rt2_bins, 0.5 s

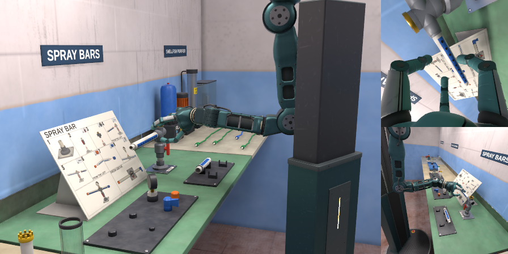R 460 225 194, 73 53 -42, -68 59 -44, 58, tips 0 -38 152, 32 19 153, -32 19 152. Base. Camera -782 1040 504, 77 -60 -20, -62 -79 -1

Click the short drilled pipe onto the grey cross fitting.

0 119 100 128 83 176 105 154 128 128 128 128 128 128 128 128 128 128 128 128
